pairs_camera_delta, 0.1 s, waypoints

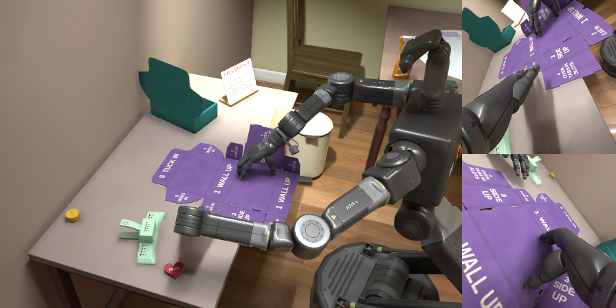R 94 71 1555, -4 77 63, -98 8 -16, 96, tips 15 -12 123, 21 106 124, 4 107 125, -13 107 121, -28 103 103. L -87 254 1316, -2 77 64, -7 64 -77, 28, tips 56 -104 74, 26 -141 101, 4 -153 102, -18 -145 97, -40 -123 85. Base. Camera 1861, 2 -77 -64

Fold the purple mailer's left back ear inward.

R: position x=+1 y=+7 z=+7 rotation rx=+0.1 ry=+0.1 rz=-0.1 thumb thumb_x=+0 thumb_y=+0 thumb_z=+0 index index_x=+0 index_y=+0 index_z=+0 middle middle_x=+0 middle_y=+1 middle_z=+1 ring ring_x=+0 ring_y=+0 ring_z=+0 little little_x=+0 little_y=+2 little_z=+0 | L: position x=-6 y=+24 z=+8 rotation rx=-0.2 ry=+1.8 rz=+1.5 grip=-1 thumb thumb_x=+0 thumb_y=+0 thumb_z=-1 index index_x=+1 index_y=-3 index_z=-4 middle middle_x=+0 middle_y=+0 middle_z=+0 ring ring_x=+0 ring_y=+0 ring_z=+0 little little_x=+0 little_y=+1 little_z=+1 | base forward=+0 left=+1 turn_left=+0.0
